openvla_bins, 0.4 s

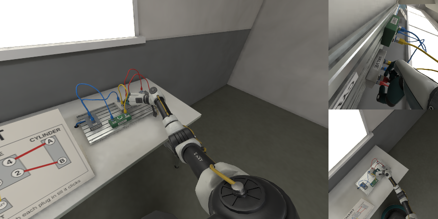R -227 -72 833, -56 -29 78, -83 26 -50, 16, tips 16 26 106, 17 70 108, 7 44 68, -10 40 60, -22 40 55. Base. Head -41 36. Camera 565, 7 -76 -65

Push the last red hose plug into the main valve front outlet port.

134 124 115 128 129 127 47 129 126 128 128 129 128 128 128 132 128 128 129 128 128 130 128 128 128 128 128
